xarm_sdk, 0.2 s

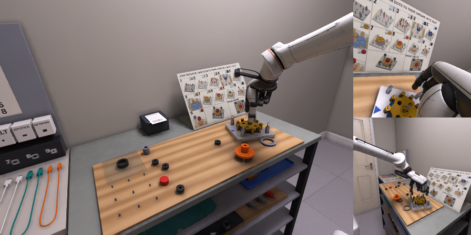R 572 -303 903, 9 5 -99, 60 -80 1, 64, tips 22 8 177, 22 125 178, 9 61 105, -14 57 92, -30 57 83. Base. Camera 187 414 1257, 71 -56 -42, -65 -76 -8
arm.set_servo_cartesian([571.8, -303.1, 902.7, 179.4, -6.0, 36.7])
arm.set_gripper_position(399)
arm.move_thumb(21.5, 7.9, 176.6)
arm.move_index(21.7, 124.7, 178.1)
arm.move_middle(9.0, 61.4, 104.9)
arm.move_ring(-13.9, 57.3, 92.5)
arm.move_little(-30.5, 56.5, 82.8)
base.move(0.0, 0.0, 0.0)

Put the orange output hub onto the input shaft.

arm.set_servo_cartesian([568.6, -297.4, 928.8, 179.5, -6.0, 39.2])
arm.set_gripper_position(293)
arm.move_thumb(21.5, 19.0, 176.6)
arm.move_index(21.7, 112.8, 178.1)
arm.move_middle(9.0, 61.4, 105.1)
arm.move_ring(-14.0, 57.4, 93.8)
arm.move_little(-29.6, 55.6, 84.4)
